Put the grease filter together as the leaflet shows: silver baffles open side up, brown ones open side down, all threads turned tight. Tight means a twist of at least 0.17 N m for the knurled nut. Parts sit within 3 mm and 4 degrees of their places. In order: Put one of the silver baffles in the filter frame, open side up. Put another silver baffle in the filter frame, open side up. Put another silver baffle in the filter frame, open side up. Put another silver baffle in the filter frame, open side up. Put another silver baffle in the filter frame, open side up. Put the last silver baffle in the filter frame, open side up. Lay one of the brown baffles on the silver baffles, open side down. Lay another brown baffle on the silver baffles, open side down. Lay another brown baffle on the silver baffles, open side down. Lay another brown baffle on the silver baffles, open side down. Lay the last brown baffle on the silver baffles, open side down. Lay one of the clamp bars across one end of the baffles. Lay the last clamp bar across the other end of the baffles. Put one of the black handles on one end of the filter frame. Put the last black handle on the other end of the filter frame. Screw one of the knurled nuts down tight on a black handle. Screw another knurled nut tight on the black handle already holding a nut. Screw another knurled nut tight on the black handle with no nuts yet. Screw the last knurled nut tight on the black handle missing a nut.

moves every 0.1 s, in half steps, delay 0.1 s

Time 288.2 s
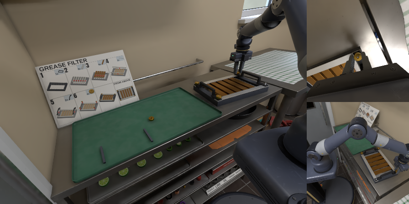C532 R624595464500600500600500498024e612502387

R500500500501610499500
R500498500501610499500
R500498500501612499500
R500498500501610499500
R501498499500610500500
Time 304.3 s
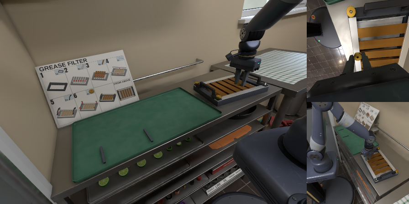C532 R599586409499600501450499587024e599468348

R601498529499474499500
R597500528501476499500
R593502527501476499500
R586504525501476499500
R584508524501478499500
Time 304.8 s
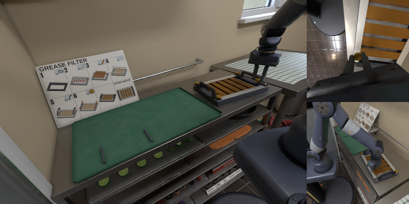C532 R628587418500600501429499571024e612472355

R566514518500484500500
R544518511500488500500
R521512506
hold
hold
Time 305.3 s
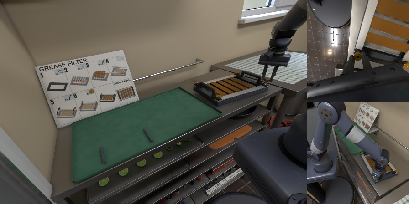C532 R638590421500600501423499564024e617476360

hold
hold
hold
R497500497
hold
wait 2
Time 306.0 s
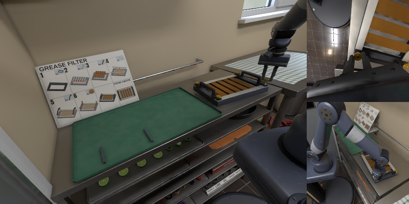C532 R638590420500600501423499564024e617476360

R500508500
R500516500
R500520500
R501518499
R501512499
hold
